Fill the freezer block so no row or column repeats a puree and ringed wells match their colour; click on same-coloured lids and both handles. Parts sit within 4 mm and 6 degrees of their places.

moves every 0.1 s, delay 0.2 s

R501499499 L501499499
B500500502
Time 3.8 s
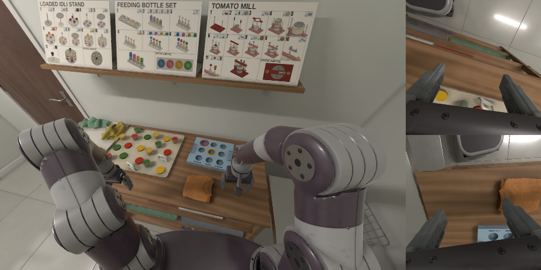C544 R535656322500600499400500508094e544545280 L399672330500600500400500508094e426558298 E505544

B500502507
B499504514
B498505522
B498506529
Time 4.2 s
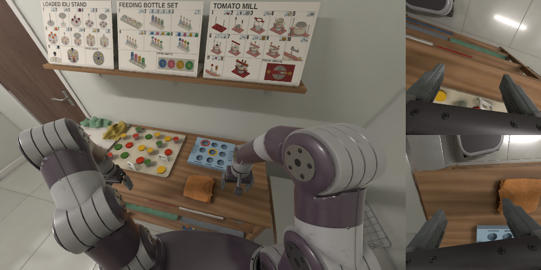C544 R535656322500600499400500508094e544545279 L399672330500600499400500507094e426558298 E505544

B497508537
B497510543
B496511549
B496513555
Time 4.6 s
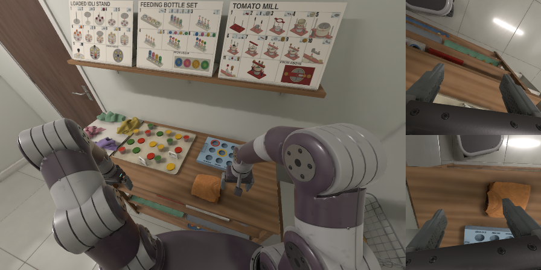C544 R535656322500600499400500508094e544545280 L399672330500600499400500507094e425558298 E505544

B495514561
B495515567
B494516571
B494517575
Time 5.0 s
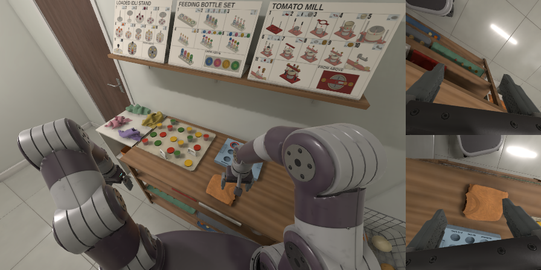C544 R535656322500600499400500508094e544545279 L399672330500600499400501507094e426558298 E505544

B494517578
B494518581
B493519583
B493519585
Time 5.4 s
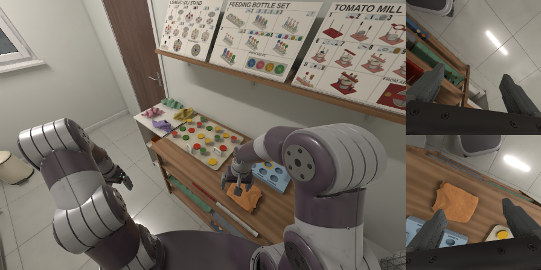C544 R535656322500600499400501508094e544545279 L400672330501600499400501508094e426558298 E505544

B493519585
B493519586
B493519586
B493519584
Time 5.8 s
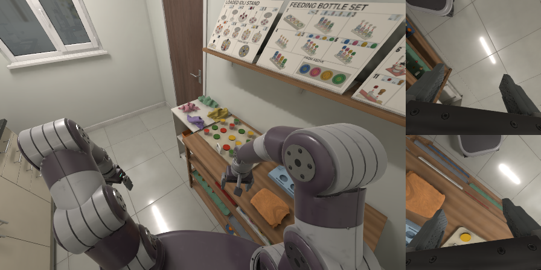C544 R535656322500600499400501508094e544545279 L400672330501600499400501507094e426558298 E505544

B493519582
B493518580
B494517578
B494517574
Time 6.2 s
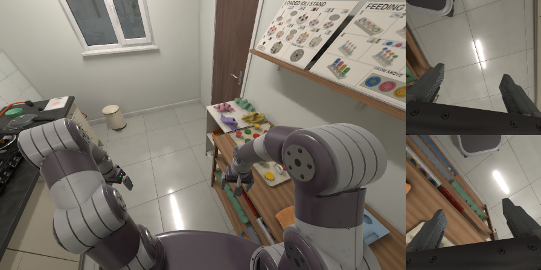C544 R535656322501600499400501508094e544545279 L400672330501600499400501507094e426558298 E505544

B495516570
B495515565
B495513560
B496512554
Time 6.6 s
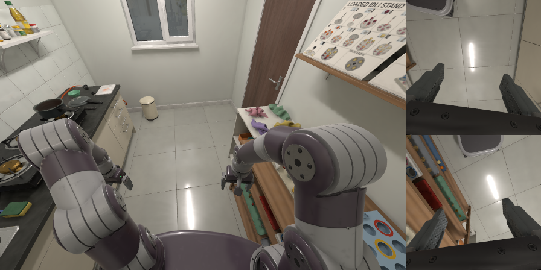C544 R535656322501600499400501508094e546545279 L400672330501600500400501507094e428558300 E505544

B497511548
B497510542
B497508535
B498506527
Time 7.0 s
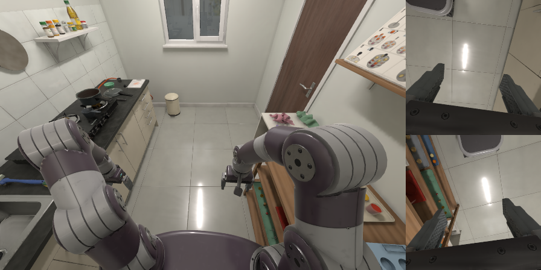C544 R535656322500600499400501508094e544545280 L400672330501600500400501507094e426558298 E505544

B499504520
B499503513
B499502506
hold
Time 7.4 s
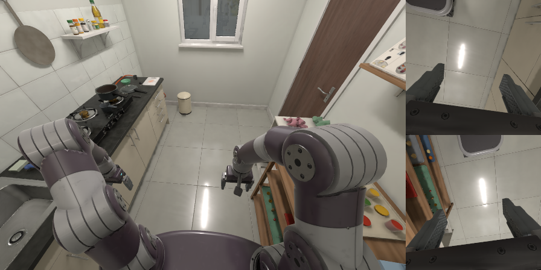C544 R535656322500600499400501508094e544545280 L400672330501600500400501507094e426558298 E505544

hold
hold
hold
B504497500
B511490500
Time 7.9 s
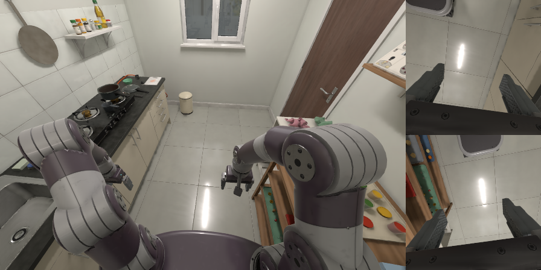C544 R535656322500600499400500508094e544545280 L399672330500600499400501507094e426558298 E505544

B519482500
B526474499
B534468499
B540462499
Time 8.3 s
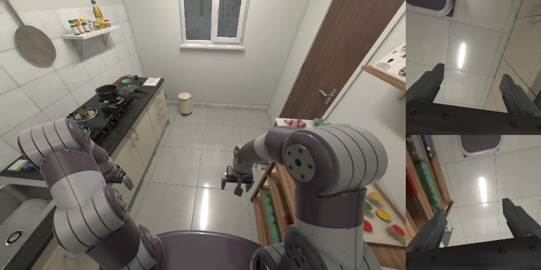C544 R536656323501600499400501508094e546545281 L401672330501600500400501507094e428558299 E505544

B544458499
B547455499
B549454499
B549454499
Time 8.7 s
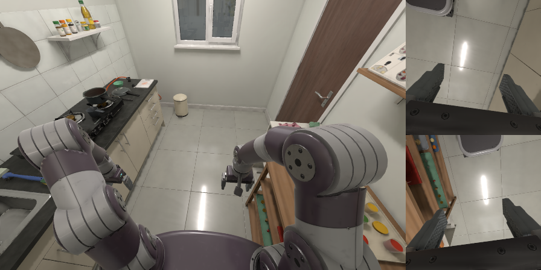C544 R535656322500600499400501508094e544545280 L400672330501600500400501508094e426558298 E505544

B547455499
B544458499
B541462500
B535467500
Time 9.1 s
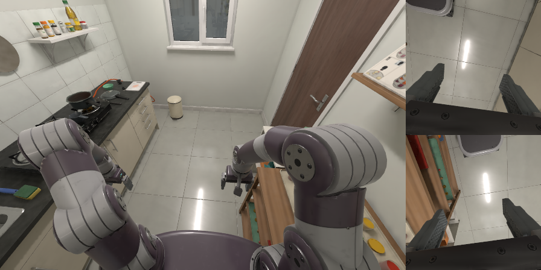C544 R535656322500600499400500508094e541545277 L399672330500600499400500507094e423558295 E505544

B528473499
B521480499
B513488500
hold
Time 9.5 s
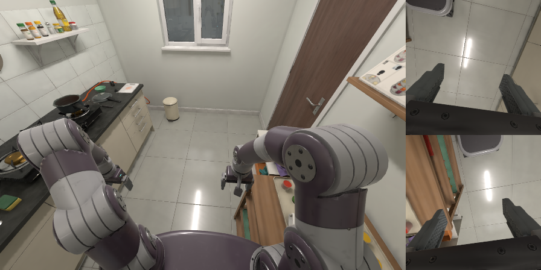C544 R535656321500600499400500508094e543544278 L399672329500600499400500507094e425558297 E505544

hold
hold
hold
hold
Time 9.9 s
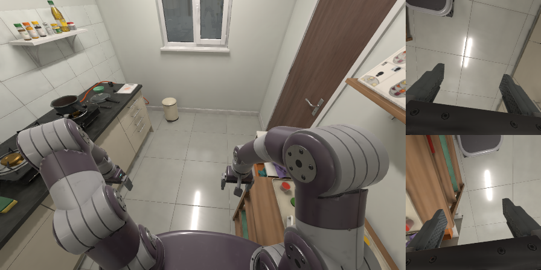C544 R535656322500600499400500508094e544544279 L399672329500600500400500507094e426558298 E505544

hold
hold
hold
hold
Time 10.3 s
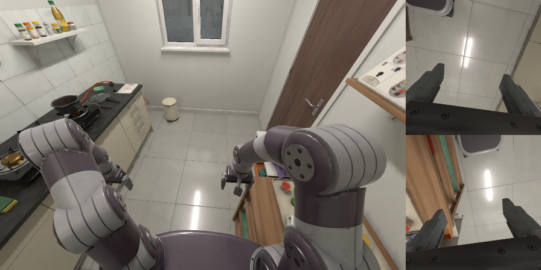C544 R535656322500600499400500508094e544545279 L399672330500600499400500507094e426558298 E505544

E491501
E471504
E442509
E410514
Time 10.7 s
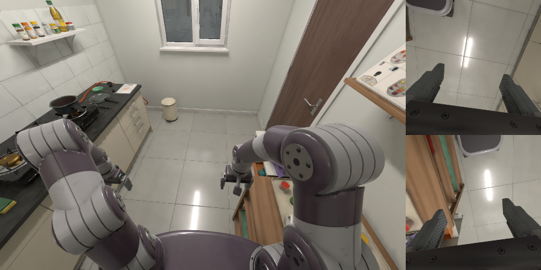C544 R532656323500600499400500505094e542544281 L396672326501600499400501504094e423558295 E503544

E382518
E359521
E343523
E336524
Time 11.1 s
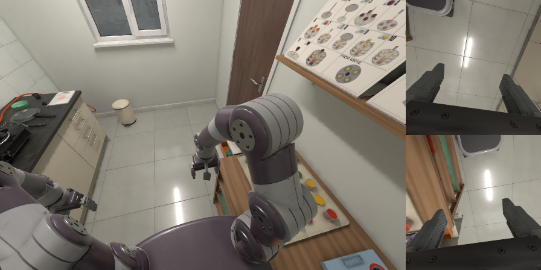C547 R495655329501600499405500469094e520543293 L367671283501600500405501468094e404557264 E482547

E338524
E348523
E367520
E393516
